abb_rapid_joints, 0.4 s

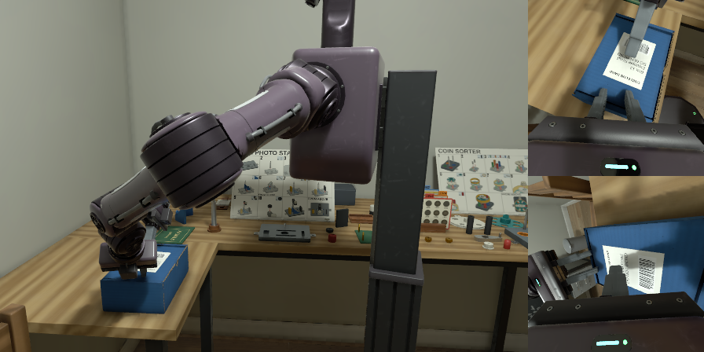R joints 73 9 -97 67 -47 19 134, 484 142 907, -17 63 -76, 19 -74 -65, 0. L joints 32 76 -63 109 -29 4 52, 457 227 894, 37 -57 -73, -84 -54 -1, 30. Torso joints 798. Base. Camera -89 886 1304, 32 -92 -22, -94 -33 1
T_ROB_R: MoveAbsJ [73.4,9.3,-97.1,67.0,-47.1,18.6,134.3], vmax, fine, tool0;
T_ROB_R: g_MoveTo 0.0;
T_ROB_L: MoveAbsJ [32.2,76.2,-63.5,109.0,-29.1,4.3,51.8], vmax, fine, tool0;
T_ROB_L: g_MoveTo 29.7;
Set_torso [798.4];
Set_base [0.0,0.0,0.0];

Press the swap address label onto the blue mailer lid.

T_ROB_R: MoveAbsJ [71.7,0.5,-97.7,57.0,-46.3,19.1,133.5], vmax, fine, tool0;
T_ROB_L: MoveAbsJ [32.3,75.2,-63.8,108.0,-30.0,4.0,51.8], vmax, fine, tool0;
T_ROB_L: g_MoveTo 30.1;
Set_base [0.0,0.2,0.0];
